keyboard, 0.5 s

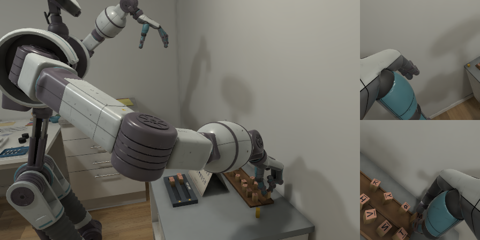R 315 561 881, 3 100 1, 91 -3 40, 3, tips 21 40 153, 24 73 155, 9 54 88. L -152 36 1559, 0 100 0, -97 0 -22, 119, tips 21 14 152, 30 -130 154, 6 -130 154. Base. Camera 619, -1 30 95, 100 3 0

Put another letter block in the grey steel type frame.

R> a47 r126 w15 e2 x3 middle 0 0 -6
